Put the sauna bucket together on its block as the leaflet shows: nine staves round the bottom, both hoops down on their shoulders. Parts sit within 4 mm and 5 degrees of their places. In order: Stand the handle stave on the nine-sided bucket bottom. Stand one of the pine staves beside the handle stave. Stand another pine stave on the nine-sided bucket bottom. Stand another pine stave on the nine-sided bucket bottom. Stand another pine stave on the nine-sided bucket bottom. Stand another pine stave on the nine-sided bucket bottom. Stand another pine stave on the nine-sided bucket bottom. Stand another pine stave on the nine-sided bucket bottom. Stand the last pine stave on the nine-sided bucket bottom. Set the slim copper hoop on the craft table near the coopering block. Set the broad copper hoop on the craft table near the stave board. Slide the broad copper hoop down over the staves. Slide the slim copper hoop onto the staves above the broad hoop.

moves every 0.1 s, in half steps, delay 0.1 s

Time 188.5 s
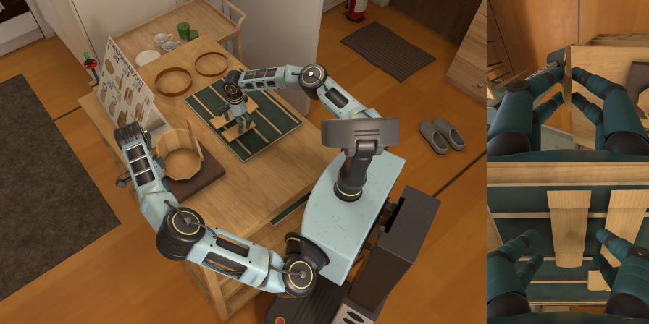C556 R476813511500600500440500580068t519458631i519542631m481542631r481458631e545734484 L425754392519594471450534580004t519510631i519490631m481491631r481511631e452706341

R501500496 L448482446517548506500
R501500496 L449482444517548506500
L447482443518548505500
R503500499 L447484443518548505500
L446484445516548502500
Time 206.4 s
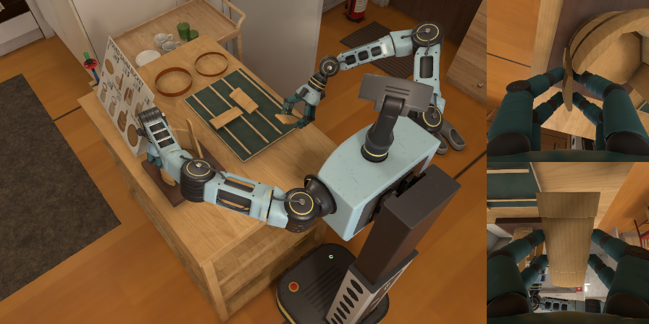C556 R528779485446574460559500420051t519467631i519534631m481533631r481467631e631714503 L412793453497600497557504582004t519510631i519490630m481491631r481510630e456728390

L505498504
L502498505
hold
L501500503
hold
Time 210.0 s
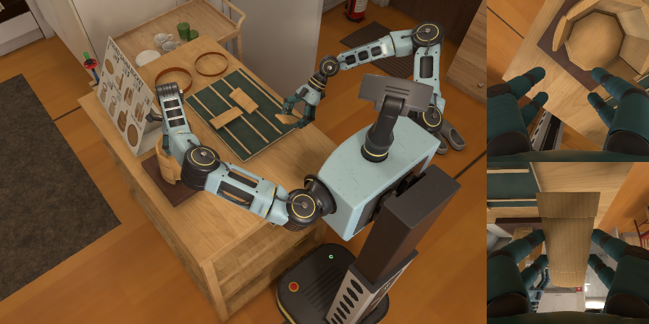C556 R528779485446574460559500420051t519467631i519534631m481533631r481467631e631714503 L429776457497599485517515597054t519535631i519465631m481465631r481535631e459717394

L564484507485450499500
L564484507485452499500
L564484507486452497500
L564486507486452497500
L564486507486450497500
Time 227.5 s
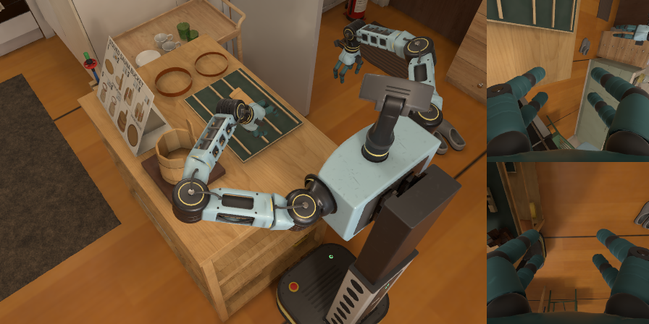C556 R593807569501600501580498560068t519458631i519542631m481542631r481458631e631730506 L505761469549574545554433551054t519535631i519465631m481465631r481535631e453720370

L544520519512518485500
hold
L509508504504504495500
hold
hold
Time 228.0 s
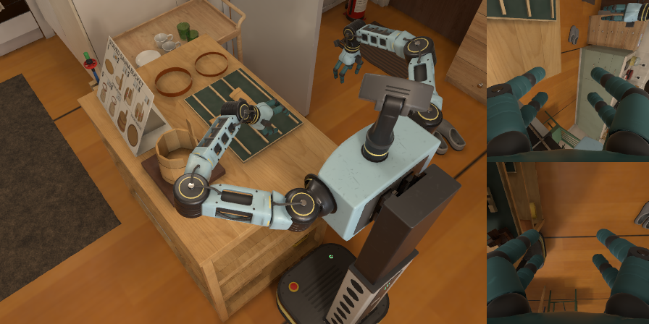C556 R593807569501600501580499560068t519458631i519542631m481542631r481458631e631730506 L513763473559567544554426541054t519535631i519465631m481465631r481535631e453724376

hold
hold
B498497505
B495491513
B491484522
B488477530
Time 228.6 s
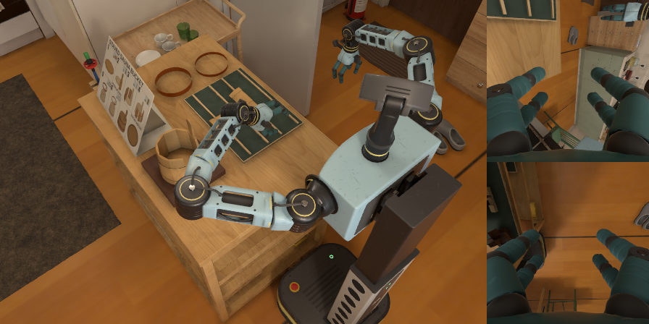C556 R591807570502600501579498561068t519458631i519542631m481542631r481458631e631730507 L513764472559567545553426542054t519535631i519465631m481465631r481535631e455724374

B485471539
B482465548
B480460555
B477455562
B475450568
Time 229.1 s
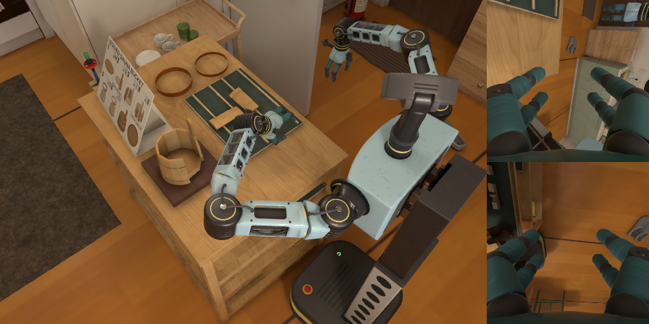C556 R582807573501600501569498572068t519458631i519542631m481542631r481458631e630730517 L519764464551567554546426549054t519535631i519465631m481465631r481535631e477724359

B474446573
B473442577
B472440581
B471438583
B471438584
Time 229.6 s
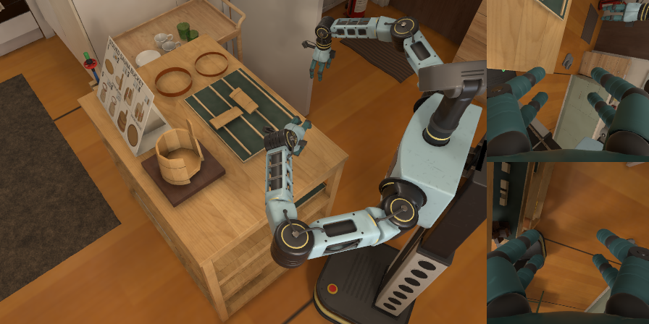C556 R563807575501600501547498588068t519458631i519542631m481542631r481458631e625730535 L532764454535567566531426559054t519535631i519465631m481465631r481535631e520724341

B470438584
B471438583
B471439581
B472442579
B474445575
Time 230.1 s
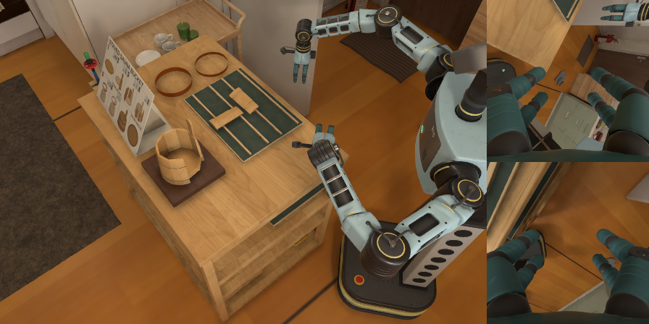C556 R543807572501600501518498598068t519458631i519542631m481542631r481458631e613730552 L550763447513567573512426566054t519535631i519465631m481465631r481535631e572724336

B476449570
B477453563
B479458557
B481464550
L503498497 B484470542
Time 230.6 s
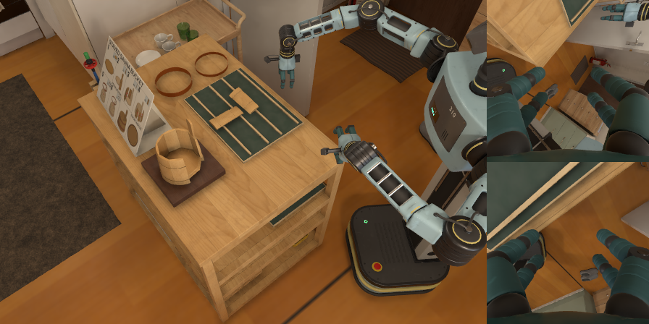C556 R527807565500600501493499600068t519458631i519542631m481542631r481458631e601730562 L565764446495567574495426567054t519535631i519465631m481465631r481535631e613724343

B487476533
B490482525
B494489516
hold
hold
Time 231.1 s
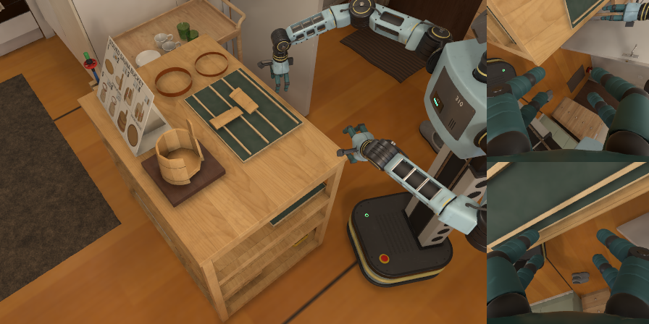C556 R521807560500600501482499598068t519458631i519542631m481542631r481458631e594730566 L572763446486567573487426566054t519535631i519465631m481465631r481535631e632724349

hold
B500497503
B502489512
B504478525
B507468537
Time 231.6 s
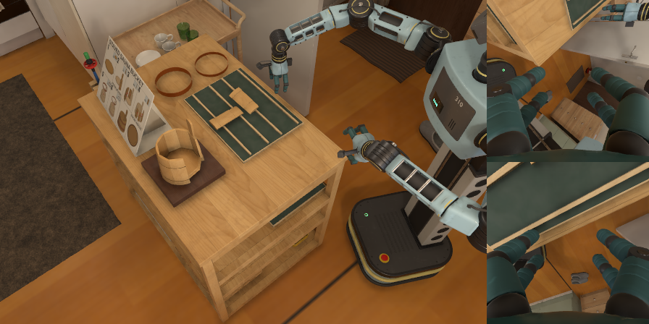C556 R519807559500600502480498598068t519458631i519542631m481542631r481458631e592730567 L572763445485567573486426566054t519535631i519465631m481465631r481535631e633724351

B510458547
B512450555
B513445562
B514443566
B514443566
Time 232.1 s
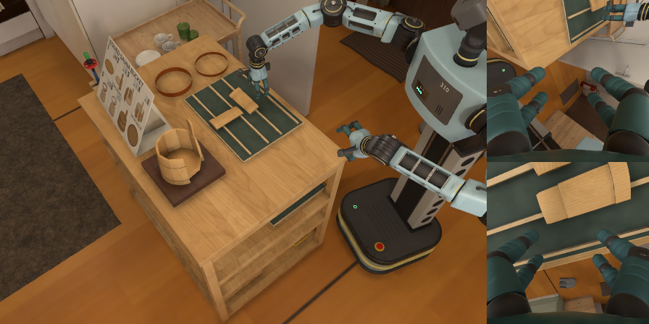C556 R495807551500600502463499593068t519458631i519542631m481542631r481458631e566730571 L567764449473567569475426562054t519535631i519465631m481465631r481535631e644724366

B514444563
B513448558
B511455551
B508464542
B506474530
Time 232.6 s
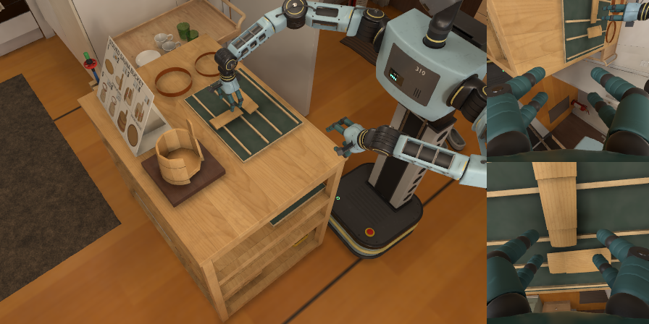C556 R467808535500600501444499583068t519458631i519542631m481542631r481458631e532730570 L560764452458567561462426555054t519535631i519465631m481465631r481535631e655724387

B503485517
hold
hold
hold
hold
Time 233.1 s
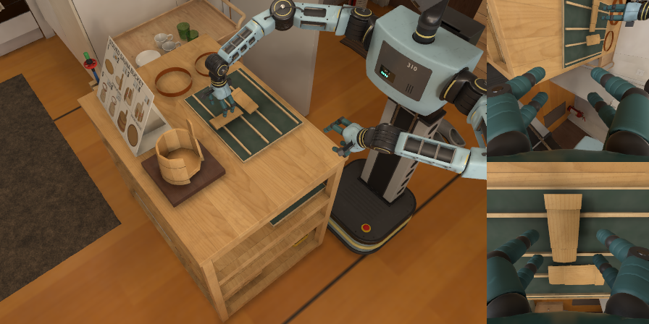C556 R461807529499600502439498579068t519458631i519542631m481542631r481458631e524730569 L559763451455567559459426553054t519535631i519465631m481465631r481535631e657724393

hold
hold
hold
hold
hold
